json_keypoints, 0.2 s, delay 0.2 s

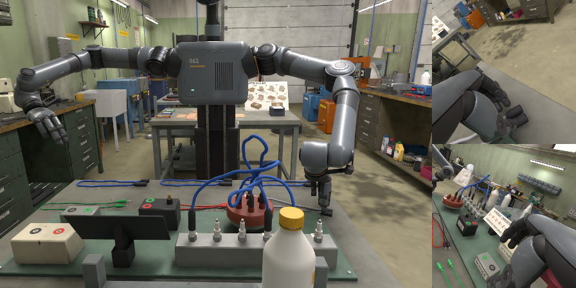R 425 -468 229, 11 41 -91, 74 58 35, 60, tips 17 9 123, 27 85 124, 6 85 124, -13 40 67. L 438 379 31, 5 8 -100, 94 -33 2, 23, tips 18 -27 124, 25 -67 125, 6 -67 124, -13 -40 67. Base. Camera 1281 106 473, -96 -8 -28, -8 100 -1
{"right": {"points": [412.4, -517.4, 338.1, 395.5, -491.4, 215.4, 454.5, -445.1, 243.2], "thumb": [16.8, 8.6, 123.2], "index": [27.1, 85.1, 124.4], "middle": [5.6, 85.0, 124.3], "ring": [-13.1, 40.2, 67.1]}, "left": {"points": [431.2, 368.8, 150.0, 458.1, 371.4, 31.1, 417.2, 385.7, 30.1], "thumb": [18.5, -27.3, 123.9], "index": [25.3, -66.9, 124.6], "middle": [5.6, -67.4, 124.5], "ring": [-13.1, -40.3, 66.7]}, "base": [0.0, 0.0, 0.000]}

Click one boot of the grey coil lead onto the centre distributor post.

{"right": {"points": [411.3, -518.3, 337.9, 394.6, -492.1, 215.3, 453.4, -446.0, 243.0], "thumb": [16.7, 8.8, 123.2], "index": [27.0, 85.8, 124.6], "middle": [5.6, 85.9, 124.4], "ring": [-13.1, 40.1, 66.6]}, "left": {"points": [419.7, 372.7, 143.0, 446.7, 375.3, 24.0, 404.9, 389.9, 23.1], "thumb": [16.3, -26.9, 123.3], "index": [25.3, -67.0, 124.5], "ring": [-13.2, -40.6, 66.4]}}
